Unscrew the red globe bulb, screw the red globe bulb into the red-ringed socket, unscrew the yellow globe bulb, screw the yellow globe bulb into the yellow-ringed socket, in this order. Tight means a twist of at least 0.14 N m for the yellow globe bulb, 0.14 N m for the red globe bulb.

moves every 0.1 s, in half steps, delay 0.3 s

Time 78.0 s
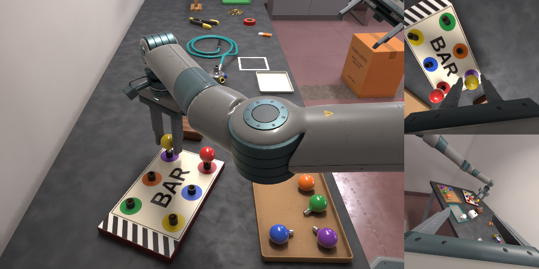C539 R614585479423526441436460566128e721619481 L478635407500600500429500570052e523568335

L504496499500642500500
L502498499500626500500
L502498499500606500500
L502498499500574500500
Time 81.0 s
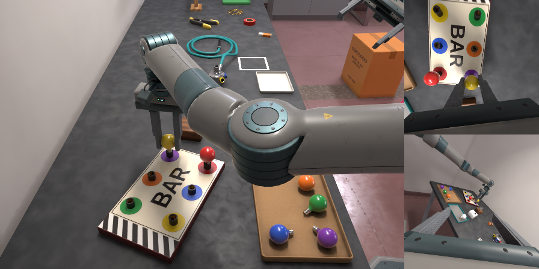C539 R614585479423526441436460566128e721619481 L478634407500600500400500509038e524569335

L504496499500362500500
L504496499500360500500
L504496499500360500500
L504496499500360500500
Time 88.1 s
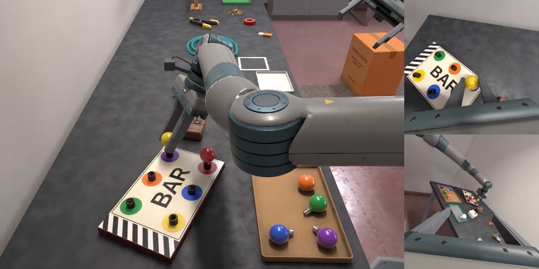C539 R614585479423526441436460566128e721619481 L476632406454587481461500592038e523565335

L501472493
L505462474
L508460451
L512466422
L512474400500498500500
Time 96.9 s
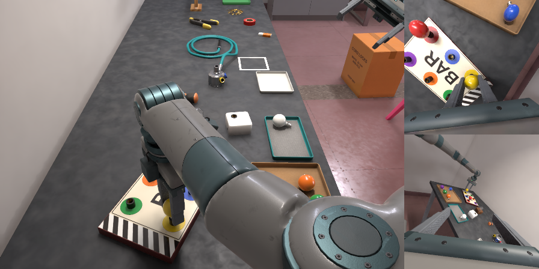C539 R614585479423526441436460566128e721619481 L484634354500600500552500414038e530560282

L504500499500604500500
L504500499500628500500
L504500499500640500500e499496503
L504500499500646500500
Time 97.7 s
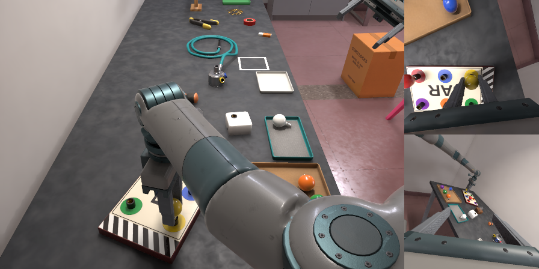C539 R614585479423526441436460566128e721619481 L484635354500600500464500407038e530560282

L502500499500648500500
L502500499500648500500
L502500499500648500500
L502502499500648500500e499496503
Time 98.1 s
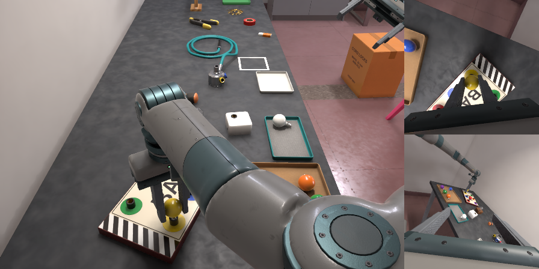C539 R614585479423526441436460566128e721619481 L484635354500600500407500464038e530560282

L501502497500648500500
L501500497500648500500
L501500497500648500500
L502500499498648501500
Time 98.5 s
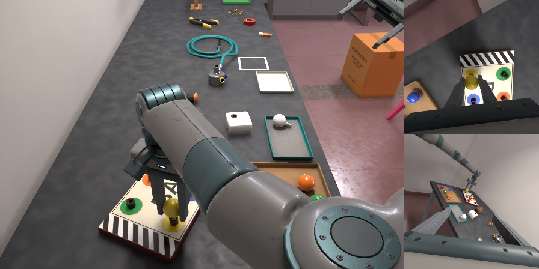C539 R614585479423526441436460566128e721619481 L484635354500600500410500544038e530560282

L502500499498648501500
L502500499498636501500
L502500499500616500500
L502500499500584500500
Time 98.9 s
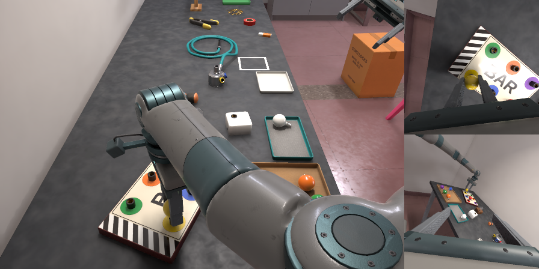C539 R614585479423526441436460566128e721619481 L484635354500600500472500596038e530560282

L502498499500550500500
hold
hold
hold
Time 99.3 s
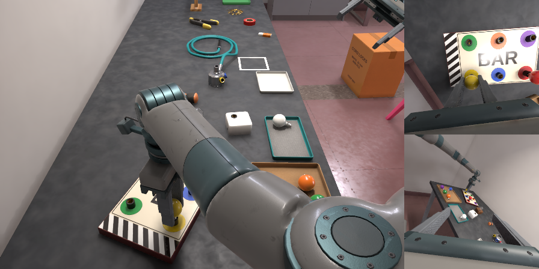C539 R614585479423526441436460566128e721619481 L484635354500600500538500592038e530560282

hold
L502498499498500501514
hold
hold
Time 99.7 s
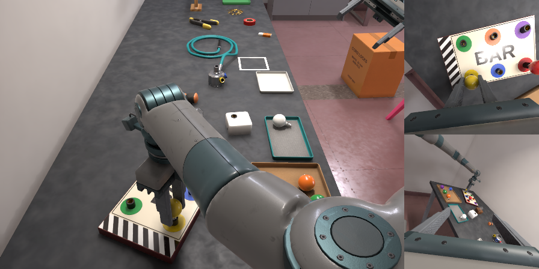C539 R614585479423526441436460566128e721619481 L484635354500600500547500588038e530560282

hold
L502496499500496500500
L502498499500476500500
L502498499500450500500
L502498499501416502500
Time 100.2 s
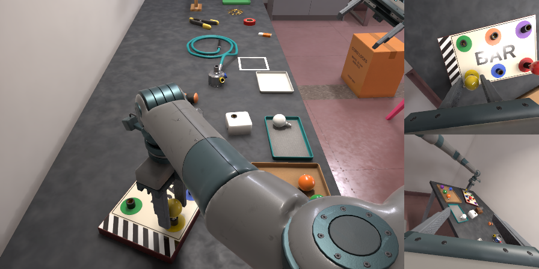C539 R614585479423526441436460566128e721619481 L484635354500600500547500588052e530560282

L503496501501388502500e500496500
L504496499501370502500
L503496501500364500500
L502498499500360500500
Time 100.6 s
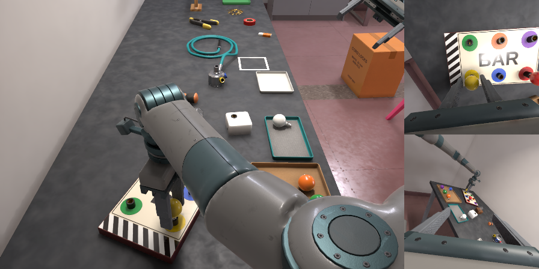C539 R614585479423526441436460566128e721619481 L484635354500600500526500597052e530560282

L503498501500360500500
L502498499500360500500
L504498499501360502500
L504496499501358502500
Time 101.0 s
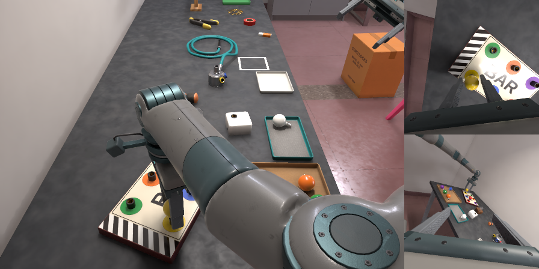C539 R614585479423526441436460566128e721619481 L484635354500600500454500589052e530560282

L504496499501358502500e497494503
L502496499500358500500
L503496501500360500500
L503498501501360502500
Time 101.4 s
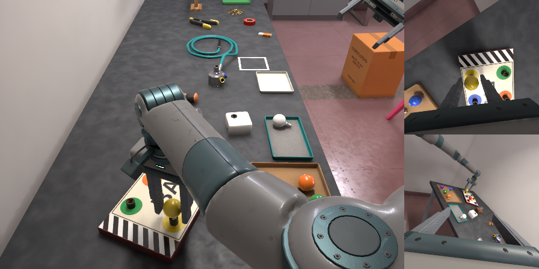C539 R614585479423526441436460566128e721619481 L484635354500600500405500530052e530561282

L503498501501360502500
L502498499501358502500
L502496499500358500500
L502496499500358500500
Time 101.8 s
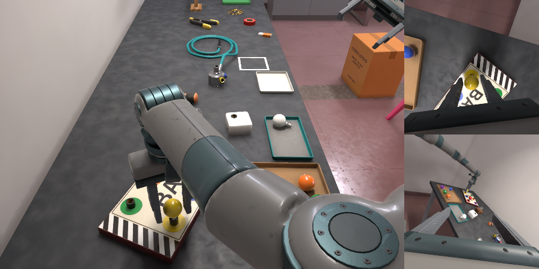C539 R614585479423526441436460566128e721619481 L484635354500600500411500454052e530560282

L503498501500360500500
L502498499501360502500
L504498499501360502500
L504496499500360500500e499496503
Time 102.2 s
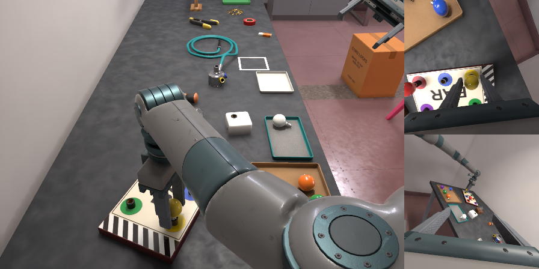C539 R614585479423526441436460566128e721619481 L484635354500600500471500404052e530560282

L503496501500360500500
L503496501500358500500
L503498501500362500500
L502498499500376500500
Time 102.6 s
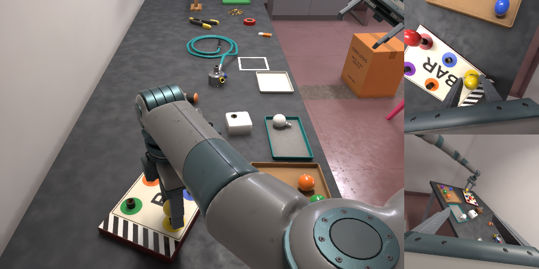C539 R614585479423526441436460566128e721619481 L484635354500600500547500412052e530561282

L502498499500398500500
L502496499500428500500
L502496499500456500500
hold
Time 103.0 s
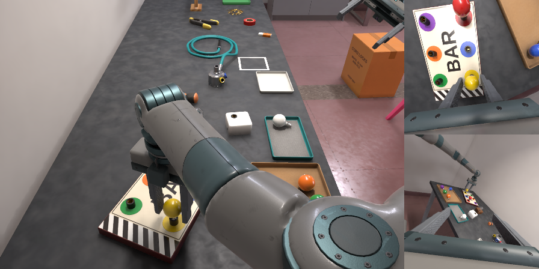C539 R614585479423526441436460566128e721619481 L484635354500600500595500469052e530560282

hold
hold
L504498500500500500479
hold
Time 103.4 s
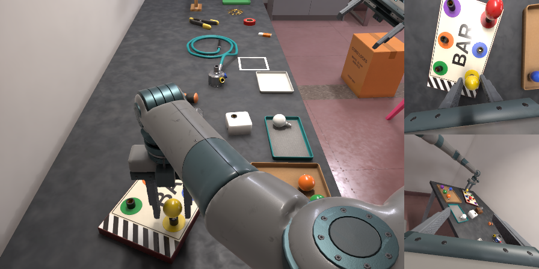C539 R614585479423526441436460566128e721619481 L484635354500600500600500501052e530561282

hold
hold
L502498499500504500500
L502498499500524500500
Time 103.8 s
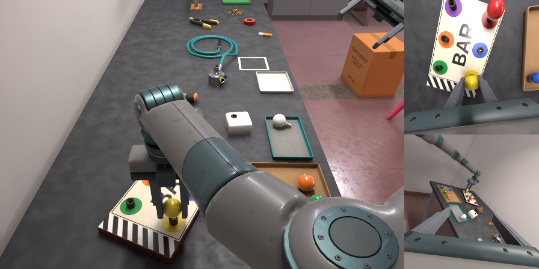C539 R614585479423526441436460566128e721619481 L484635354500600500600500502038e530561282

L502498499500550500504
L504498499500586500500
L502500499500614500500
L502500499500630500500
L502500499500638500500e499496503
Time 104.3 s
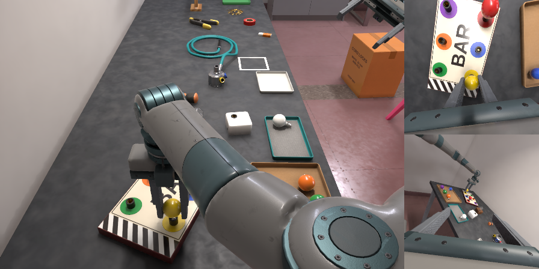C539 R614585479423526441436460566128e721619481 L484635354500600500600500491038e530561282

L502500499500640500500
L502500499500642500500
L502500499500642500500
L502500499500644500500
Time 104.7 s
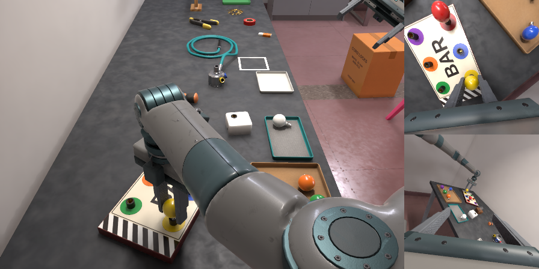C539 R614585479423526441436460566128e721619481 L484635354500600500572500431038e530561282

L502500499500644500500
L502500499500642500500
L503500501500642500500
L503500501500642500500
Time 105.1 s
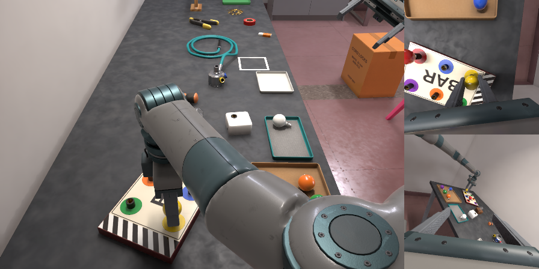C539 R614585479423526441436460566128e721619481 L484635354500600500501500400038e530560282

L503500501500644500500e499496503
L503500501500644500500
L503500501500642500500
L503500501500642500500
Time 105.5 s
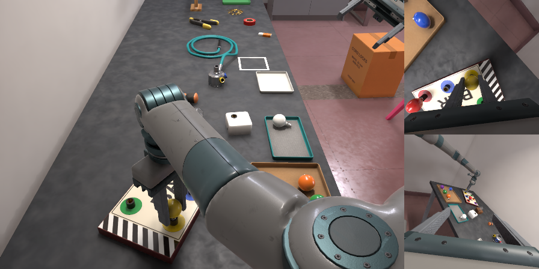C539 R614585479423526441436460566128e721619481 L484635354500600500429500429038e530561282

L503500501500642500500
L503500501500644500500
L503500501500644500500
L504500500500642500500
